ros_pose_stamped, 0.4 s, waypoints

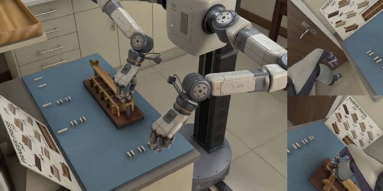R 479 143 944, 0 1 -100, 97 24 0, 7, tips 7 31 122, 21 44 123, 9 61 127, -10 41 57, -22 41 51. L 520 456 974, 0 0 -100, -100 1 0, 28, tips 15 -25 124, 24 -68 125, 6 -69 125, -10 -40 66, -21 -39 60. Base. Camera 951 1096 1758, -39 -69 -60, -86 52 -3
right_pose: {position: {x: 0.4793, y: 0.1434, z: 0.9436}, orientation: {x: -0.617, y: -0.787, z: -0.004, w: 0.003}}
right_gripper: {position: 0.0066}
right_thumb: {thumb_x: 0.0066, thumb_y: 0.0310, thumb_z: 0.1225}
right_index: {index_x: 0.0210, index_y: 0.0443, index_z: 0.1234}
right_middle: {middle_x: 0.0090, middle_y: 0.0609, middle_z: 0.1266}
right_ring: {ring_x: -0.0101, ring_y: 0.0410, ring_z: 0.0569}
right_little: {little_x: -0.0217, little_y: 0.0413, little_z: 0.0514}
left_pose: {position: {x: 0.5201, y: 0.4557, z: 0.9737}, orientation: {x: 0.705, y: -0.709, z: 0.001, w: 0.000}}
left_gripper: {position: 0.0284}
left_thumb: {thumb_x: 0.0150, thumb_y: -0.0250, thumb_z: 0.1245}
left_index: {index_x: 0.0242, index_y: -0.0683, index_z: 0.1250}
left_middle: {middle_x: 0.0060, middle_y: -0.0686, middle_z: 0.1253}
left_ring: {ring_x: -0.0098, ring_y: -0.0402, ring_z: 0.0657}
left_little: {little_x: -0.0211, little_y: -0.0394, little_z: 0.0597}
base: {forward: 0.0000, left: 0.0000, turn_left: 0.000}

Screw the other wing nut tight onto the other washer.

right_pose: {position: {x: 0.4812, y: 0.1371, z: 0.9424}, orientation: {x: -0.539, y: -0.842, z: 0.000, w: 0.000}}
right_gripper: {position: 0.0000}
right_thumb: {thumb_x: 0.0066, thumb_y: 0.0309, thumb_z: 0.1224}
right_index: {index_x: 0.0212, index_y: 0.0441, index_z: 0.1233}
right_middle: {middle_x: 0.0090, middle_y: 0.0613, middle_z: 0.1265}
right_ring: {ring_x: -0.0102, ring_y: 0.0403, ring_z: 0.0567}
right_little: {little_x: -0.0211, little_y: 0.0406, little_z: 0.0522}
left_pose: {position: {x: 0.5202, y: 0.4543, z: 0.9746}, orientation: {x: 0.704, y: -0.710, z: 0.001, w: 0.000}}
left_gripper: {position: 0.0283}
left_thumb: {thumb_x: 0.0149, thumb_y: -0.0251, thumb_z: 0.1245}
left_middle: {middle_x: 0.0059, middle_y: -0.0681, middle_z: 0.1246}
left_ring: {ring_x: -0.0099, ring_y: -0.0398, ring_z: 0.0652}
left_little: {little_x: -0.0210, little_y: -0.0387, little_z: 0.0588}
